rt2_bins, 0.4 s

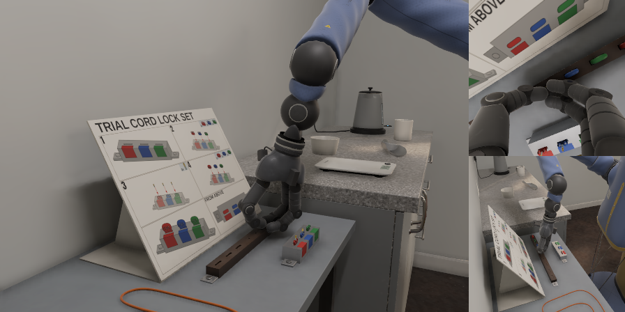R 562 163 23, 24 11 -97, -29 -94 -18, 0, tips 0 -10 158, 15 9 160, -15 8 159. Camera 47 806 334, 67 -72 -18, -73 -69 1

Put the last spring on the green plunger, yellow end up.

0 123 125 145 128 128 128 255 128 128 128 128 128 128 128 128 128
